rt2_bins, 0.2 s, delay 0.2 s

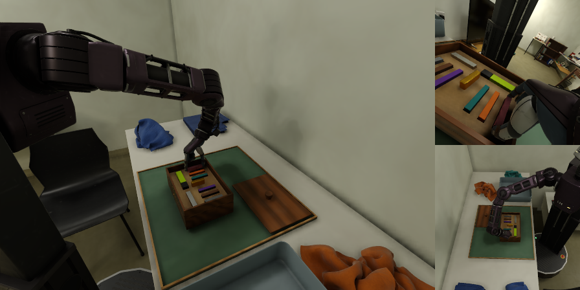R 383 -263 80, -20 -17 -97, -63 78 0, 39, tips 12 7 105, 13 79 106, 5 38 53, -9 35 47, -18 35 43. Base. Camera -273 -538 573, 84 23 -49, 25 -97 -3

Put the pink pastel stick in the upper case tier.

0 128 128 127 128 128 128 180 128 126 128 128 130 128 128 128 128 128 128 128 128 128 128 128 128 128
